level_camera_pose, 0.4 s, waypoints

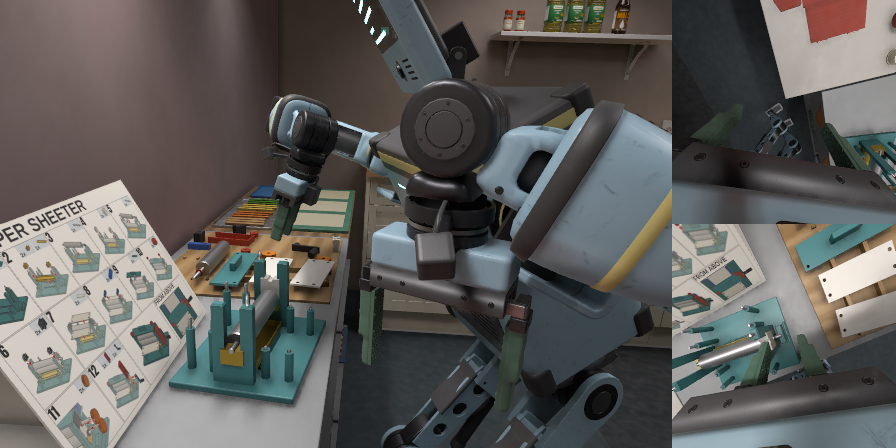R -99 276 902, -30 95 6, 30 4 95, 37. L 93 232 361, 0 100 0, -85 0 52, 110. Base. Camera 471, 1 27 96, 100 -3 0
R475569476470595506530504595037 L523558340500600500415500552110 B500500500

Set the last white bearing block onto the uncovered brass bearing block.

R475577512497600501565501576037
